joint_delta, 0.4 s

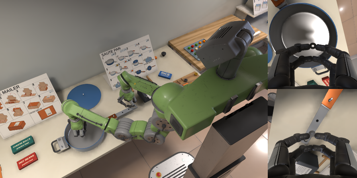R joints -45 42 4 61 129 136 142, 477 202 918, 0 0 -100, 85 53 0, 11, tips 18 -13 131, 18 13 131, -18 6 130, -18 -6 130. L joints 44 13 41 59 120 148 49, 431 540 926, 0 -1 -100, -90 45 0, 11, tips 18 14 131, 18 -13 131, -18 -6 130, -18 6 130. Torso joints 747. Base. Camera -267 516 2041, 57 -28 -77, -48 -88 -3

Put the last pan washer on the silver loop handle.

R501499501501499502498489t500504498i500493497m500495498r500505498 L550634342489565417788489t500496498i500506497m500503498r500497498 B500500500
